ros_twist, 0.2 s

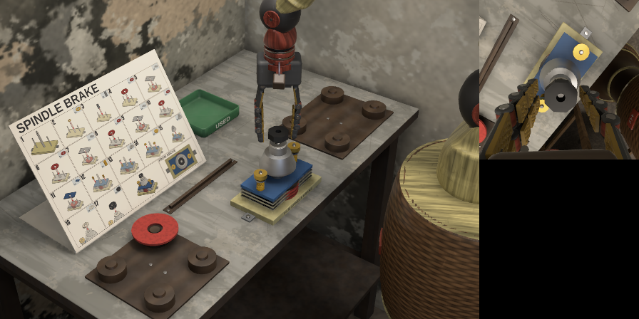R 452 -113 178, 0 0 -100, -97 -22 0, 59. Base. Camera 223 1225 1072, 19 -79 -58, -97 -22 -1

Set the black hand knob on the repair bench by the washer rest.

twist: {linear: {x: -0.001, y: -0.001, z: 0.003}, angular: {x: 0.00, y: 0.01, z: -2.15}}
gripper: {position: 0.034}
cmd_vel: {linear: {x: 0.000, y: 0.000}, angular: {z: 0.00}}
